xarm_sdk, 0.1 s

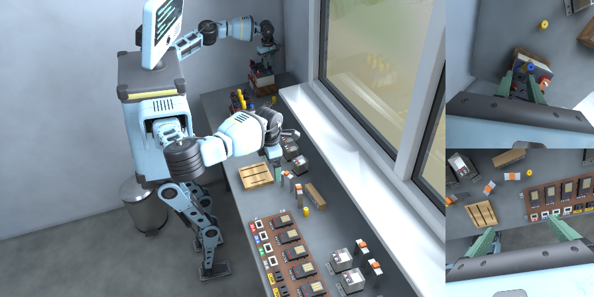R 333 -436 250, 0 1 -100, 0 -100 -1, 110. L 604 402 173, 0 0 -100, -98 -17 0, 31. Base. Camera 96 -1275 1113, 7 76 -65, 96 -22 -15
right.set_servo_cartesian([332.5, -435.9, 250.1, -179.5, -0.1, 0.0])
right.set_gripper_position(850)
left.set_servo_cartesian([604.0, 401.6, 172.6, -179.9, 0.2, -79.9])
left.set_gripper_position(239)
base.move(0.0, 0.0, 0.0)

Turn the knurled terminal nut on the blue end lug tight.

right.set_servo_cartesian([332.5, -436.3, 250.1, -179.4, -0.1, 0.0])
left.set_servo_cartesian([604.0, 401.7, 171.0, -179.8, 0.2, -49.9])
base.move(0.0, -0.2, 0.0)
